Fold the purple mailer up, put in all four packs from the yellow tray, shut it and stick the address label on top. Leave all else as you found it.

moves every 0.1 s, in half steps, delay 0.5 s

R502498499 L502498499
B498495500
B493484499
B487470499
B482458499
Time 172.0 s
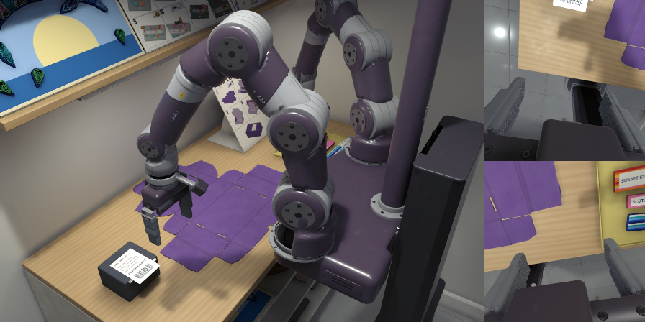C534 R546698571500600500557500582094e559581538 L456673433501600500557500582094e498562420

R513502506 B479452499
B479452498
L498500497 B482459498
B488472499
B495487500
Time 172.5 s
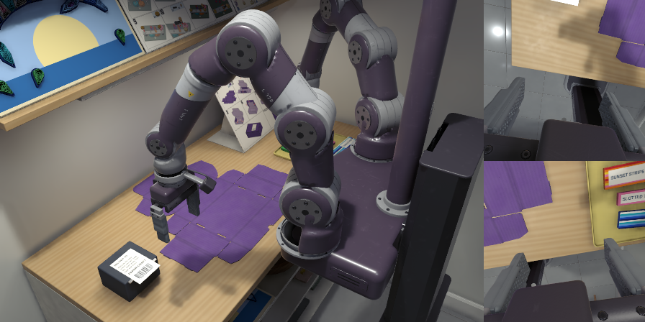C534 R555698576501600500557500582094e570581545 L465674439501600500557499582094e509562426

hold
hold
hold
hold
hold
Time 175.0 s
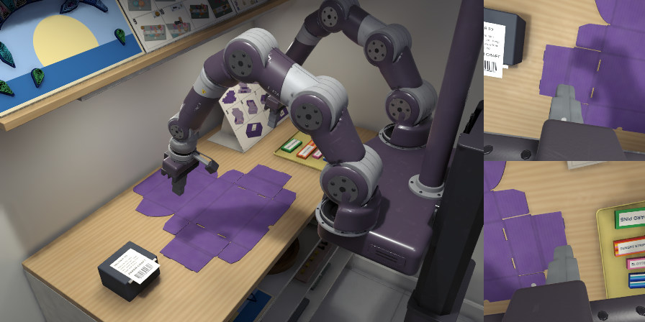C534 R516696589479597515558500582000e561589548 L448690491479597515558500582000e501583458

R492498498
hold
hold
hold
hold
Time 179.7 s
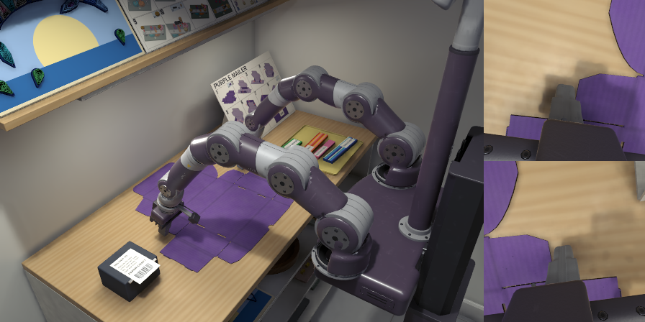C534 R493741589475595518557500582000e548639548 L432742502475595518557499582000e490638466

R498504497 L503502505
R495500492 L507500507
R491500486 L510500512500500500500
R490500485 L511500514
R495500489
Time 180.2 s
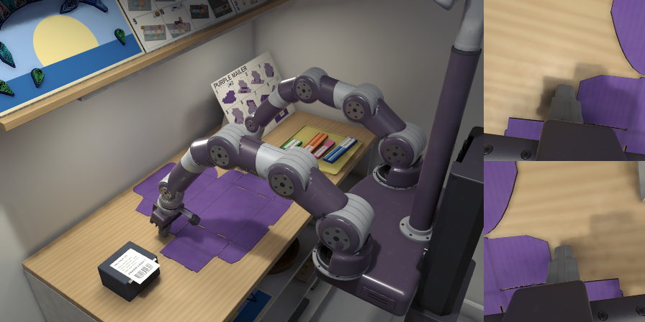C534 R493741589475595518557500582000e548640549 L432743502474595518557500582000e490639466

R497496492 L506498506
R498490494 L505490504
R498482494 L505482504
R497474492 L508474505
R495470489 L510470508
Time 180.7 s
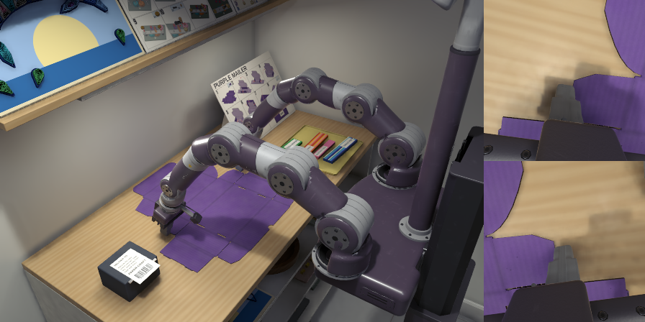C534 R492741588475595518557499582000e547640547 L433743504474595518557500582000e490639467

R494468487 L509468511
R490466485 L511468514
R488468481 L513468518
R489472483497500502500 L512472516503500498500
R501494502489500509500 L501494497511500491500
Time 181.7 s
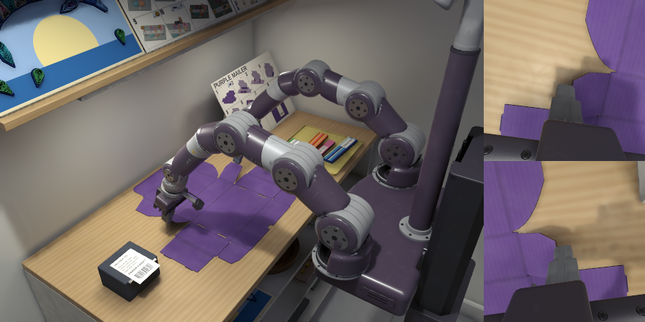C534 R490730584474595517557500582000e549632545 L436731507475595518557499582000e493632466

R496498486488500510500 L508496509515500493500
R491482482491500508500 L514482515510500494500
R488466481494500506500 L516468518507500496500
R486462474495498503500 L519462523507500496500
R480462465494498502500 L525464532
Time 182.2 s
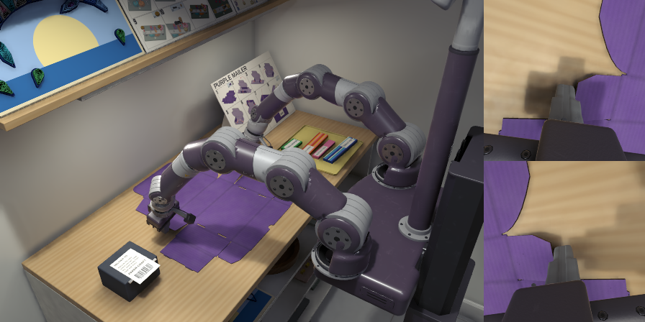C534 R492739588462592498555524580000e553641554 L433740504488592536555476580000e486640460

R476468458494498502500 L531468537504502495500
R473474461495500503500 L530474540505502497500
R473482458495500503500 L530480540505500497500
R474490459495500503500 L529492538505500497500
R475498461495500503500 L528498537505500497500
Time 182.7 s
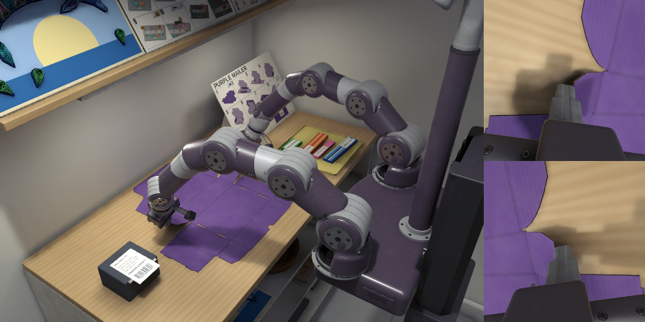C534 R489732583457590492554532578000e553636552 L437733509492590543554467578000e488636460

R478508465495500503500 L526508533505500497500
R480514465 L525512532
R482520469 L523518528
R485522472 L520522525
R485524476 L518526522
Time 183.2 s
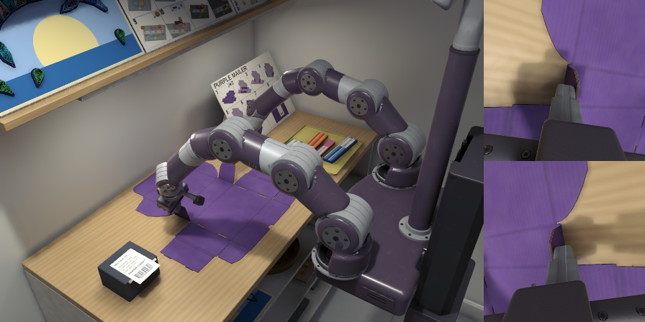C534 R482728573455589489553537576000e551634547 L443729518494588546553463576000e492633464

R489528479502500499500 L515526519498500501500
R492530484505500497500 L511528514495500503500
R494528487508500497500 L509528511494500506500
R497518492 L506518506496500505500
R501506497502500499500
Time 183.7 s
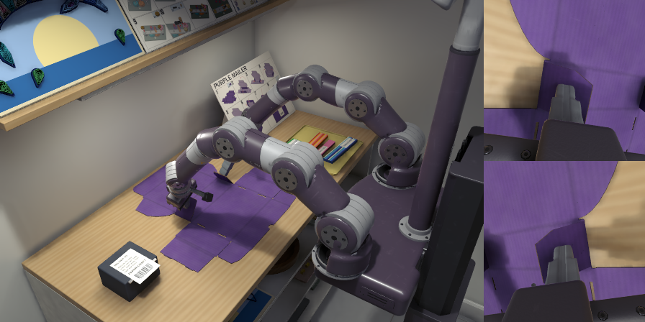C534 R477733566454588488553538576000e547638544 L449734526495588548552461576000e494637469

hold
hold
R500476493 L505488497
R499448487500496500500 L508474495
R504424476506480501500 L512460493497500499500
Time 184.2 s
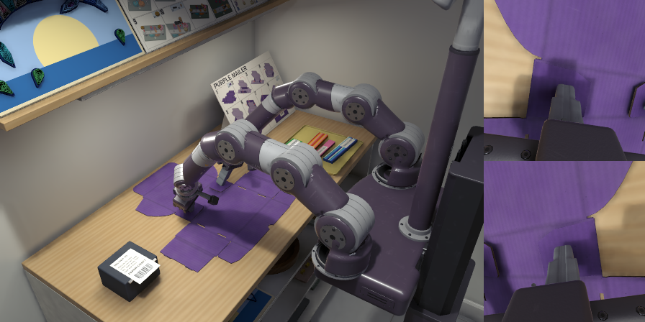C534 R474739563456589491553534577000e544641542 L451740529493589545554466577000e495640472

R517418468510462501500 L515454493494500499500
R539438464514446500500 L518452491489502498500
R559466463514438500500 L524456489483504496500
R567486464515436498500 L533464484477504498500
R567492467515436498500 L539474480475502497540
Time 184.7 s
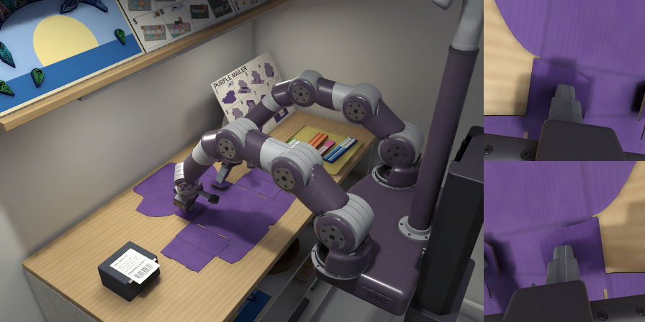C534 R474733561456589490552534579000e546634540 L451737529493589544553466577000e496636472

R566496466516436499500 L545488478472502497540
R564500459516436499500 L547502477471502495540
R557506452516434499500 L551522475470504493540
R551512446515436498500 L545536478472504494540
R548516441515436498500 L540556482474502493517
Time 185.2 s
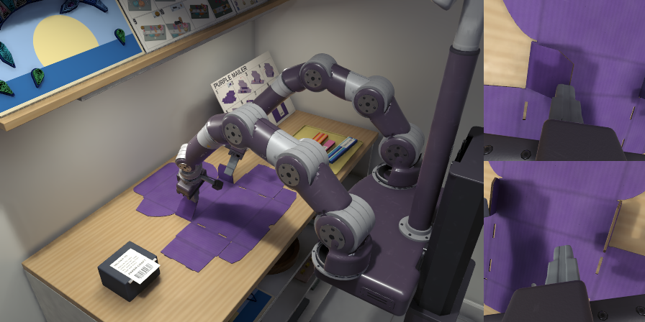C534 R486722552463591482506522597000e553623536 L458727526495595532555476580000e502626472

R545518441516438499500 L532566491480500491500
R546520438516440499500 L523572499489502490500
R545522436513446499500 L514572503
R536520444508464497500 L507558503502502489500
R530512455503480498500 L508522502
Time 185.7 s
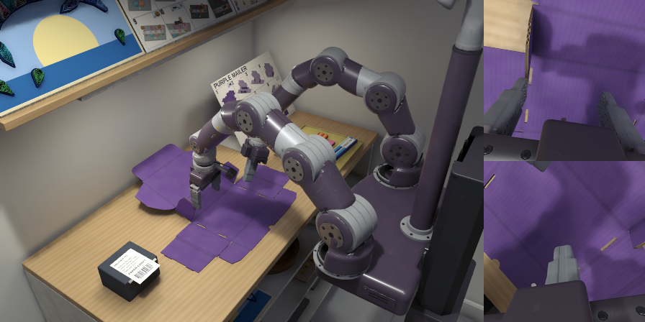C534 R503723539476594477447507584000e557619531 L469726521495600506556498583093e507625478

R525502472 L513504499
hold
hold
hold
hold
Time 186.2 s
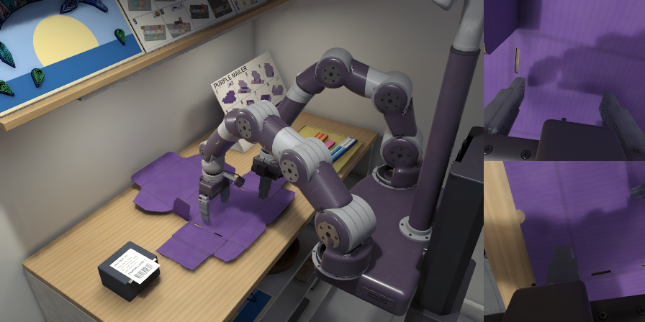C534 R513729525485597479419500558000e560616522 L472738522499600499556501583094e507633483

hold
R502498496
L503496498
hold
hold
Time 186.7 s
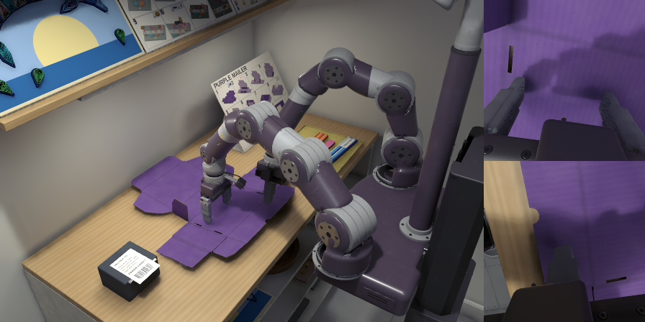C534 R515729523485597478418500557000e560616522 L474738522500600500557500582094e507633482

hold
R515506486 L501506497500502500500
R528516473e499498491 L498512497e497510502
R539522464501502502500 L498514497e494514502
R539524461 L498514497500502500500e492514503
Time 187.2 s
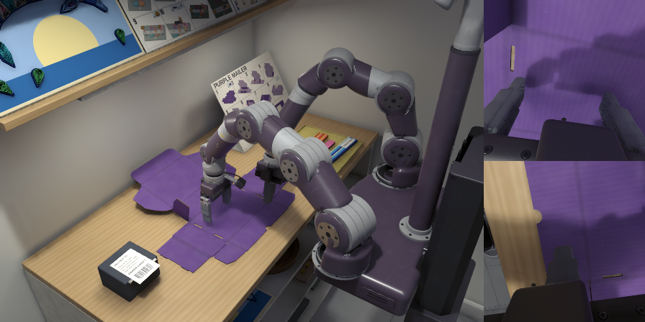C534 R515729523485597478418500557000e560616522 L474738522500600500557500582094e507633482

R539526464500502500500 L498512497e495510503
R531528471 L499508498
R520530483500502500500 L499506498
R509528492 L497506499
R504520495 L497506499
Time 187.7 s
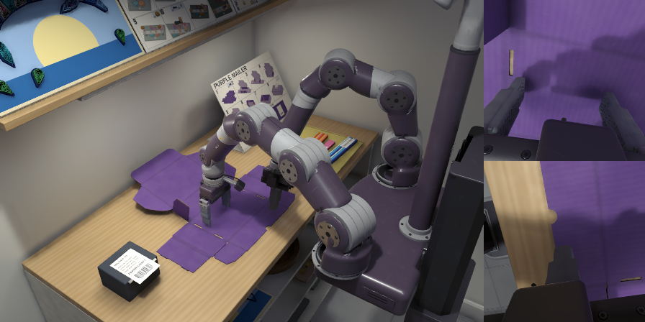C534 R522733516484597479418499558000e561616519 L473741521500600500558500582094e506635483

R502512499 L499506498
R500508500 L499510498
R500508500 L499512498500502500500
hold
hold
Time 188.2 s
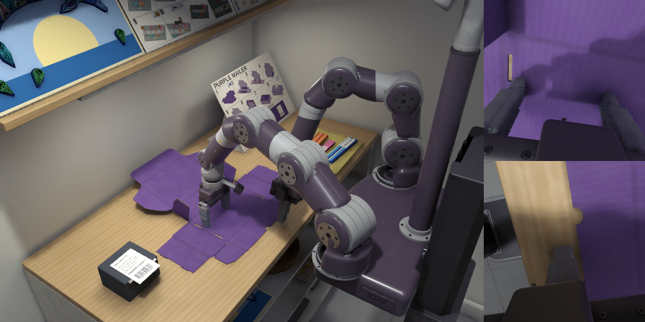C534 R526740512484597479419500559000e562621517 L473743521500600500558500581094e505636483

R495502503 L499518498
R490500506 L499522498
R485500510 L501524497
R485500510 L502524496
R488500507 L503524493
R490498506
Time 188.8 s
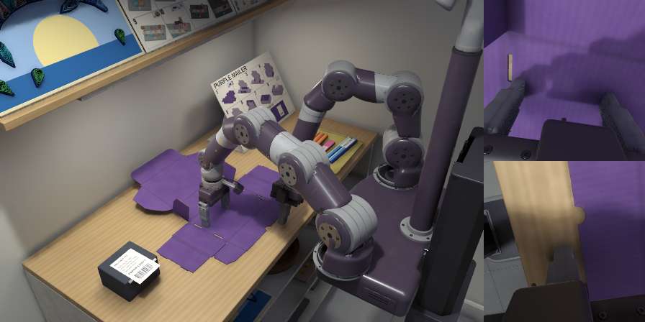C534 R526742512484597479419499559000e561623517 L473743521500600500558500581094e505637483

R493492504
R493484504
hold
hold
hold
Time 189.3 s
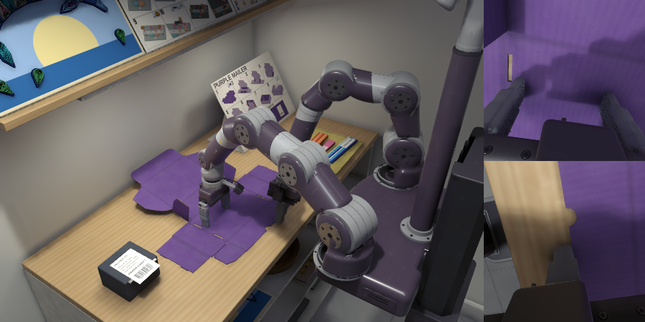C534 R524742514485597479419500559000e559623518 L473743521500600500558500581094e505637483

R487482506
R480468510
R475460513
R474462514 L504524495
R469464515
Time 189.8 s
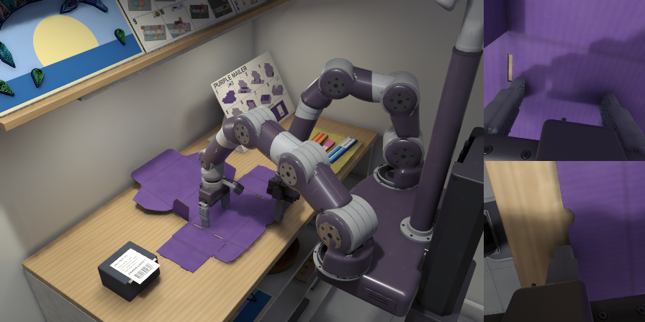C534 R524740514485597479419500559000e559622519 L473743521500600500558500581094e505637483

R471468514
R490478499503500508500
R516496480504502510500
R531528471506502510500
R533556474505502508500
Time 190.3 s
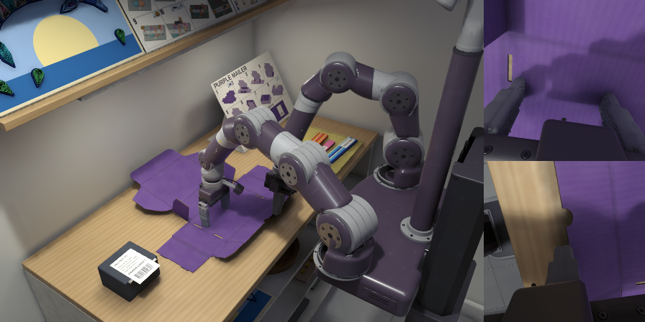C534 R521733516486597479419501559000e560616519 L472743521499600500558500581094e505637483

R515556490
R496540505
R486520511501500502500
R485504510503502505500
R485488510506504510500
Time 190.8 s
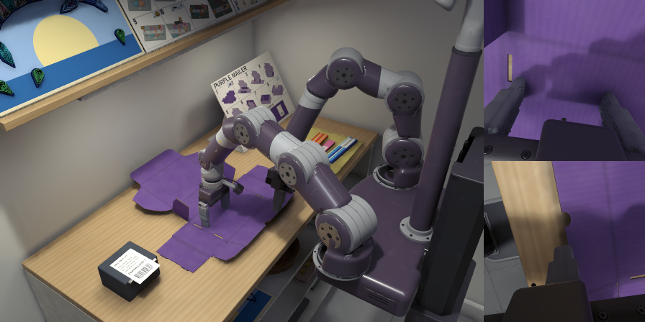C534 R524733513481597483420495560000e565618515 L472743521500600500558500581094e505637483

R485476510510504512500
R483466511509504511500
R478462514505504508500
R468460520504502507500
R459460528503500505500
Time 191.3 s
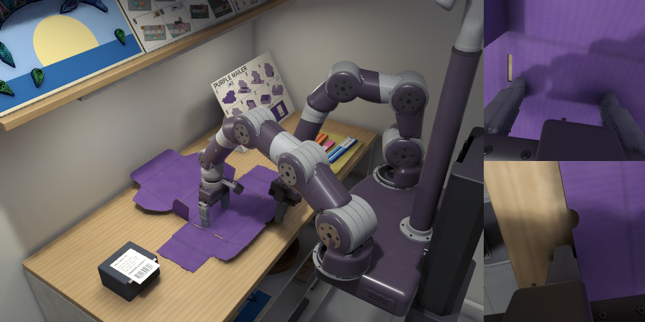C534 R523740514477596485421491560000e565623515 L472743521500600500558500581094e505637483

R452466533503502505500e475476516 L502524496e499512503
R449476532 L501524497
R453490530502502503500
R454500529
R459510528502502503500
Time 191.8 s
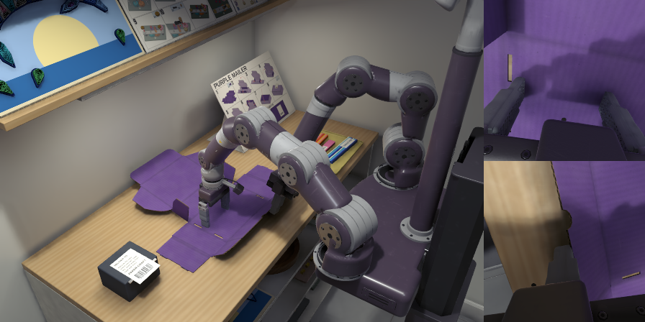C534 R518732518469595491423481561000e568616515 L472743521500600500558500581094e505637483

R461518527502502503500
R466524524
R469528522
R475530516
R480532513499500498500 L499524498
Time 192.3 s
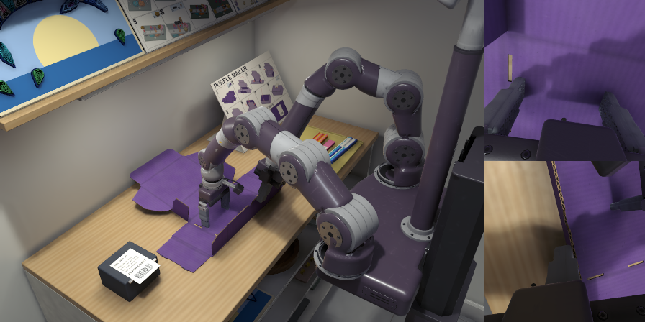C534 R507728526467594493425478562000e561616519 L472743521500600500558500581094e504637483

R486528509498498497500
R490526506497498495500
R492524505
R493522504
hold
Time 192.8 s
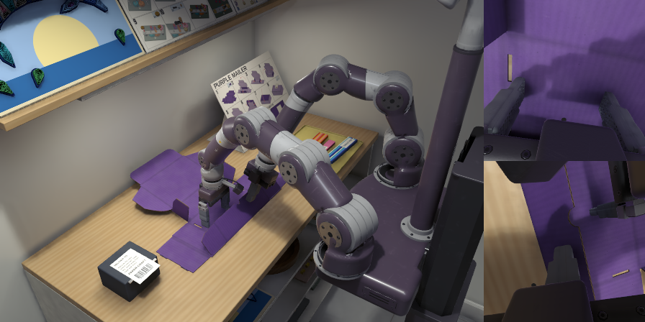C534 R500733530466594493425477562000e555622522 L472743521500600500558500581094e504637483

hold
hold
hold
hold
hold
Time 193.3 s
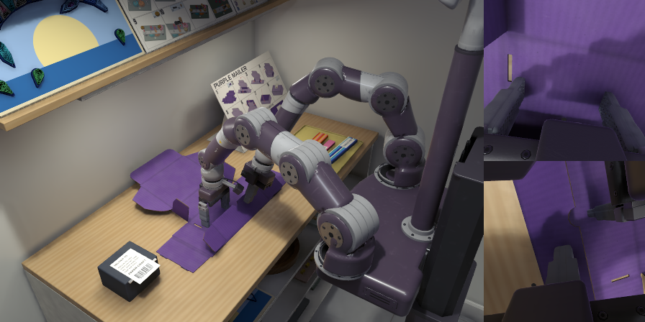C534 R499734531467594492424478561000e553623523 L472743521500600500558500581094e504638484

R503492501
R510464501498500497500
R518436505497508495500
R527424513495516492500
R549440533493522488500
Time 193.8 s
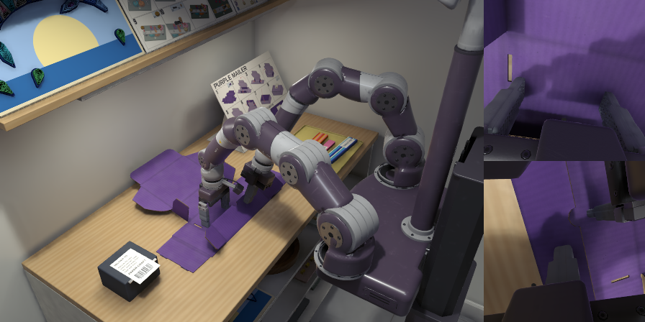C534 R499735531467594492424478561000e553623523 L472743521500600500558500581094e504638484

R572464554489528483500
R590482557488534481500
R599494544487536480500
R602510511489536479500
R597526486489536479500
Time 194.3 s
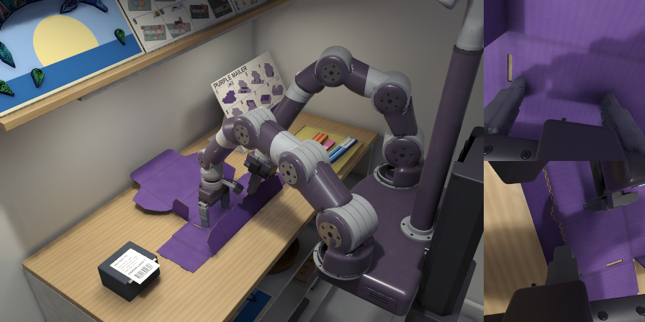C534 R506720534471595492430484569000e561611523 L472743521500600500558500581094e504638483

R565550480491530482500
R530570488491524486500
R507572496493516488500
R498560504496514490500
R487540517497524495500
